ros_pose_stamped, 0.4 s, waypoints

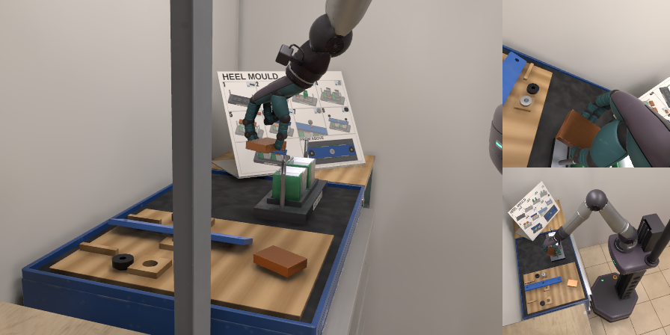R 542 -147 169, 3 2 -100, 95 -31 2, 43, tips 15 17 124, 23 75 125, 6 75 126, -10 42 56, -22 42 51. Base. Camera 253 762 357, 32 -91 -25, -94 -34 3
pose: {position: {x: 0.5416, y: -0.1472, z: 0.1690}, orientation: {x: -0.809, y: -0.587, z: -0.018, w: 0.000}}
gripper: {position: 0.0429}
thumb: {thumb_x: 0.0155, thumb_y: 0.0170, thumb_z: 0.1244}
index: {index_x: 0.0231, index_y: 0.0749, index_z: 0.1253}
middle: {middle_x: 0.0060, middle_y: 0.0750, middle_z: 0.1255}
ring: {ring_x: -0.0100, ring_y: 0.0424, ring_z: 0.0560}
little: {little_x: -0.0218, little_y: 0.0417, little_z: 0.0509}
base: {forward: 0.0000, left: 0.0000, turn_left: 0.000}

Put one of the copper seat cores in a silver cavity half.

pose: {position: {x: 0.5191, y: -0.2891, z: 0.1462}, orientation: {x: -0.726, y: -0.687, z: -0.006, w: 0.001}}
gripper: {position: 0.0285}
thumb: {thumb_x: 0.0183, thumb_y: 0.0504, thumb_z: 0.1151}
index: {index_x: 0.0217, index_y: 0.0580, index_z: 0.1217}
middle: {middle_x: 0.0056, middle_y: 0.0583, middle_z: 0.1204}
ring: {ring_x: -0.0101, ring_y: 0.0426, ring_z: 0.0557}
little: {little_x: -0.0214, little_y: 0.0417, little_z: 0.0509}
